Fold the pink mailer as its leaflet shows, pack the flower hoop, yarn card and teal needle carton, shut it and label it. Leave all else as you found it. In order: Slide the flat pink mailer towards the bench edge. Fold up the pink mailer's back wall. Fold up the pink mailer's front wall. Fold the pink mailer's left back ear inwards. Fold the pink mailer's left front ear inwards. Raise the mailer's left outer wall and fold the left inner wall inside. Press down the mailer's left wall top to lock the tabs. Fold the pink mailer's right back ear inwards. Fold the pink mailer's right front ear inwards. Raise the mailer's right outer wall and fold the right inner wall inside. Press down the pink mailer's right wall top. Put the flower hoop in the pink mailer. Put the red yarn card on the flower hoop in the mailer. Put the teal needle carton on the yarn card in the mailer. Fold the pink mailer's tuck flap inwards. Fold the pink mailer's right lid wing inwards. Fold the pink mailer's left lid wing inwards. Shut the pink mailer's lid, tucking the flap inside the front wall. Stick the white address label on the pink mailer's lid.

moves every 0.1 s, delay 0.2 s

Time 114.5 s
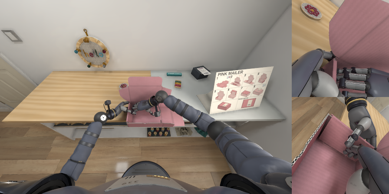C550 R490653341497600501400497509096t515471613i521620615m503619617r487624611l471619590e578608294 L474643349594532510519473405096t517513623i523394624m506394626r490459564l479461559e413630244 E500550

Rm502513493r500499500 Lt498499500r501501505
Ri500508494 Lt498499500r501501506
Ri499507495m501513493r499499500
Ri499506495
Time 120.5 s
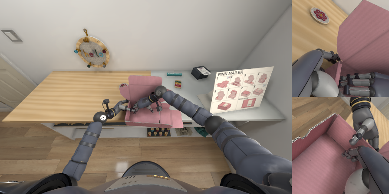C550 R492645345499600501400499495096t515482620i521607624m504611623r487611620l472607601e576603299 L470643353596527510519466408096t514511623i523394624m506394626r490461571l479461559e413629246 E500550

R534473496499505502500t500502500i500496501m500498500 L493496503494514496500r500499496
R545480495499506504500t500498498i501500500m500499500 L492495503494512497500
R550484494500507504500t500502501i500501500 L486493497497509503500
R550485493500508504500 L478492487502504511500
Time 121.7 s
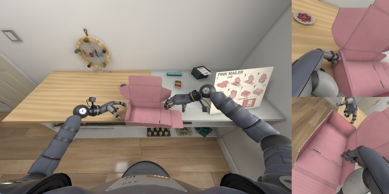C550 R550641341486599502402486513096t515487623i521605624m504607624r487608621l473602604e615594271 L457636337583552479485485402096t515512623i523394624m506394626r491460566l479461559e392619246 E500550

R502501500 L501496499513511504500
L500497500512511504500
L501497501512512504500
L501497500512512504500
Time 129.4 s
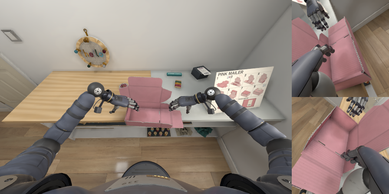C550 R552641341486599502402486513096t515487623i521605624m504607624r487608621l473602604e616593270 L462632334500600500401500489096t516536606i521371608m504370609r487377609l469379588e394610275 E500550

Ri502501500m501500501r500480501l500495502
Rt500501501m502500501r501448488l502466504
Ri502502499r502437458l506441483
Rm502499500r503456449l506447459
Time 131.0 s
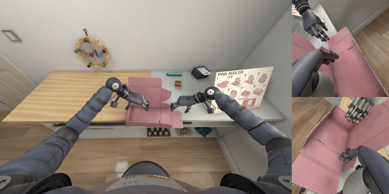C550 R552642343486599502402485513079t515501625i524595626m507594625r490540566l479539559e616593271 L486630338500600500400500504096t515521618i521393624m504392625r488392621l472393600e413610291 E500550

R500501503 L496516500t500492504m500505500r500506500l500506503
R500500503 L495517500t500489504
R501501503 L497517500t500489503
R502502503 L497517500i500505501m500503500
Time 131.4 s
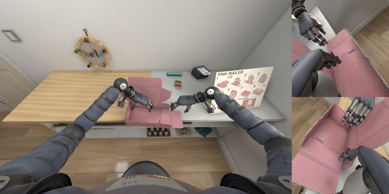C550 R553642344486599502402485514080t515500624i524594626m507594625r490540566l479539559e615594271 L489635338499600500400499507095t515513623i521404626m504402625r488402622l472402606e414611290 E500550

R502501503 L497517500t500497500i500500499m500501500
R501501502 L497516500t500490502i500504501m500503500
R501501502 L497514500t501476502i500510501m500506500
R501501503500501500500 L497512500t500501500i500498500m500499500
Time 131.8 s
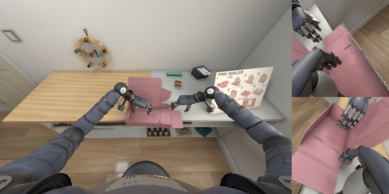C550 R553643345485599502402485514080t515500624i524594626m507594625r490540566l479539559e615594272 L488643338499600500400499507082t515502625i521406626m504405625r488403621l472403606e413613287 E500550

R501501503 L497509500t500508498
R502501503 L497507500m500495500
R502501502 L497506500
R501501502500500501500 L497506500
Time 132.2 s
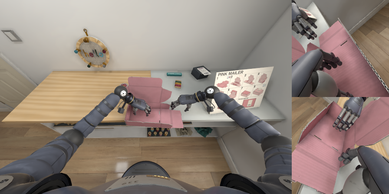C550 R554643347485599502402485515080t515500624i524594626m507594625r490540566l479539559e614594273 L487647338499600500400499507080t515500625i521405626m504405625r488403621l472403606e412614285 E500550

R501501503 L497506500
R501502503 L498506500
R501501503 L498506500
R501501503 L497506500
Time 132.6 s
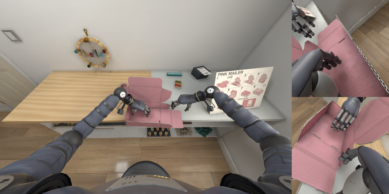C550 R555644348485599502402484515080t515500624i524594626m507594625r490540566l479539559e614595273 L485650339499600500400499506085t515503625i521404626m504403625r488403621l472403606e412615284 E500550

R501501503500501500500 L497506500
R501501502 L497506501
L496506501
L496506500
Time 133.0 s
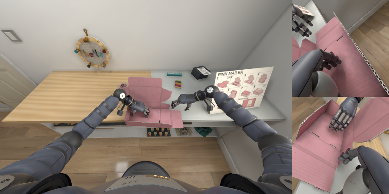C550 R555645349485599502402484516080t515500624i524594626m507594625r490540566l479539559e613595274 L484653339499600500400499507085t515503625i521404626m504403625r488403621l472403606e411615283 E500550

L496508500
L495509500m500502501
hold
L496510500m500503501
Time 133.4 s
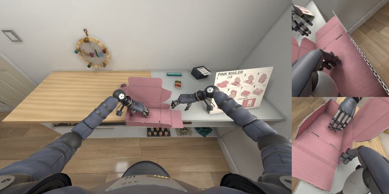C550 R555645349485599503402484515080t515500624i524594626m507594625r490540566l479539559e613595275 L483654339501600501400501507086t515503624i521404626m504401625r488403621l472403606e411615283 E500550

Lm499504501
hold
Lm499505501
Lt500501500
R499501503 Lm500506502
hold
Lm500506502
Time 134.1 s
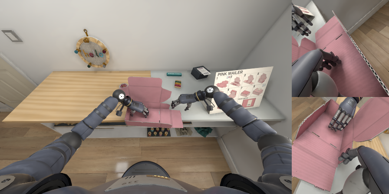C550 R555645350484599503402484516080t515500624i524594626m507594625r490540566l479539559e612595275 L483654339501600501400501507085t515503625i521404626m504401625r488403621l472403606e411615283 E500550

Lm499507502
Lt499500500m500504501
Lt500495500i500502500m500503500
R503501510 Lt500490501i500504500
R509504525500500501500 Lt500487501i500505500m500505500
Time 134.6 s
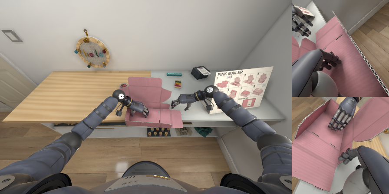C550 R555645350485599503402484515080t515500624i524594626m507594625r490540566l479539559e612595275 L483654339501600501400501507085t515502624i521405626m504401625r488403621l472403606e410615283 E500550

R506506531500500502500 Lt500490502
R496505528 Lt500493501i500502501m500506501
R483503518 Lt500496501i500501501m500505501
R473501505 Lt500497500m500504501
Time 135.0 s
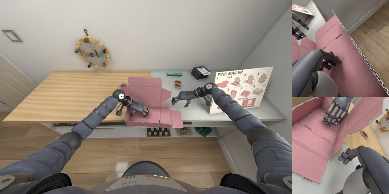C550 R556646362482598503403482515080t515500624i524594626m507594625r490540566l479539559e606597283 L483654339500600501400500507083t515501625i521406626m504401625r488403621l472403606e411615283 E500550

R475501493500501499500 Lt500497500
R485501484500503500500 Lt500494501i500502500m500504501
R492501478500505500500 Lt500494501
R493500476500506500500e519498477 Lt500496501i500501500
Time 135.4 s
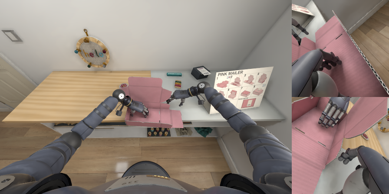C550 R547647357483599503403483518080t515500624i524594626m507594625r490540566l479539559e605598283 L483654339500600501400500507082t515501625i521406626m504401625r488403621l472403606e411615284 E500550

R491500476500507501500
R488501477500509501500
R484501480500511501500 Lt500494500i500501500
R480501482501513502500 Lt500493500i500502500
